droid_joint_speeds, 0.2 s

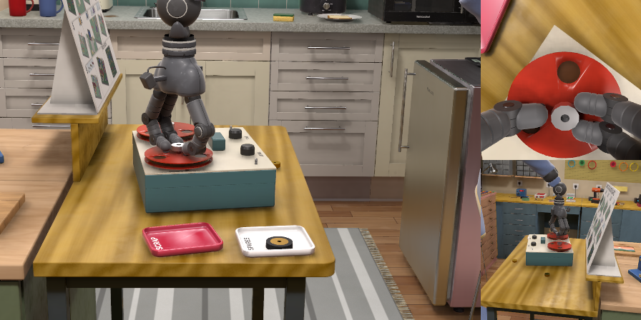R joints 137 1 -136 103 -38 37 -135, 722 83 101, 0 0 -100, 81 -58 0, 24, tips 0 -24 158, 15 22 160, -15 23 160. Torso joints 549. Base. Camera 355 1443 512, 18 -94 -29, -98 -19 2

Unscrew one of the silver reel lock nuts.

[-0.29, 0.25, 0.45, -0.05, -0.63, -0.17, 1.72, 0.83, 0.000, 0.000, 0.000, 0.000, 0.000, 0.000, 0.000, 0.000, 0.000, 0.001, 0.000, 0.000, 0.00]
